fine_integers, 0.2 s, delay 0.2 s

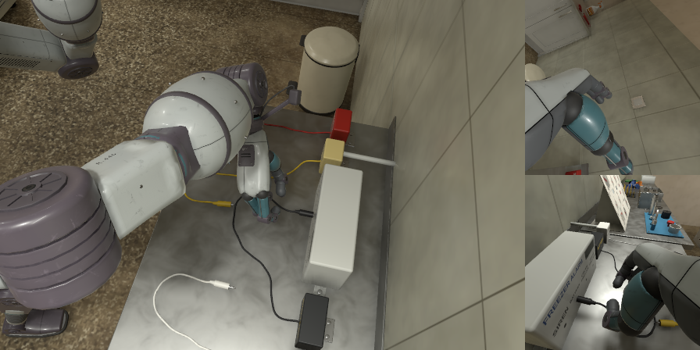R 841 -128 68, 42 -19 -89, -40 -91 0, 12, tips 24 36 133, 26 82 135, 9 55 92. L 687 302 387, 88 -43 17, -46 -87 19, 119, tips 21 13 152, 30 -130 154, 6 -130 154. Camera 729 -507 823, 10 51 -85, 99 -12 4
84149,-12832,6808,28917,-6079,7106,1223,2367,3555,13335,2590,8168,13525,883,5466,9237,68717,30171,38746,17402,-2301,19852,11900,2135,1349,15194,2994,-12956,15361,579,-13007,15449

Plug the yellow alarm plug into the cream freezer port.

74505,-9781,5752,29262,-4970,7176,1221,2385,3489,13328,2663,8188,13546,884,5442,9199,68762,30163,38739,17412,-2293,19846,11900,2134,1348,15195,2994,-12955,15361,579,-13006,15449
